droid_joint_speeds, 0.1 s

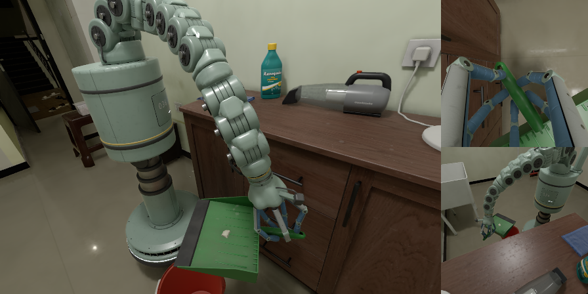R joints 16 35 14 8 34 12 112, 571 -332 625, 32 -1 -95, -95 2 -33, 41, tips 0 -34 190, 14 -5 191, 14 20 191, -13 18 190, -13 -4 191. Torso joints 170. Camera 499 -724 1129, -18 85 -50, 98 15 -9

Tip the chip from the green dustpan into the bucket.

[0.00, 0.00, 0.00, 0.01, 0.02, -0.01, -0.02, 0.85, 0.000, 0.000, 0.000, 0.000, 0.000, 0.000, 0.000, 0.000, 0.000, 0.000, 0.000, 0.000, 0.000, 0.000, 0.010, 0.007]
